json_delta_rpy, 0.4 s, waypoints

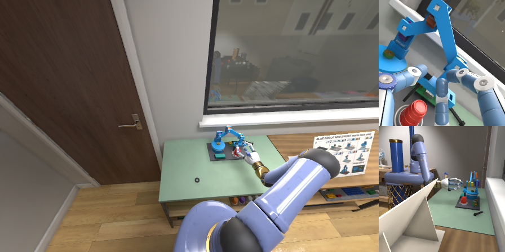R 551 -258 953, 98 19 0, 18 -97 13, 18, tips 0 -32 148, 14 8 147, -2 1 143. Base. Camera 24 144 1623, 75 -6 -66, -8 -100 0

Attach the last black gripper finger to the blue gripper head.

{"arm": {"position": {"x": -6.3, "y": 1.8, "z": 1.0}, "rotation": {"roll": -1.4, "pitch": 0.5, "yaw": -0.2}, "grip": 0.14, "thumb": {"thumb_x": 0.0, "thumb_y": 5.4, "thumb_z": -1.0}, "index": {"index_x": 3.5, "index_y": 2.0, "index_z": 0.0}, "middle": {"middle_x": -7.6, "middle_y": 4.7, "middle_z": 2.1}}, "base": {"forward": -0.1, "left": 0.0, "turn_left": 0.0}}
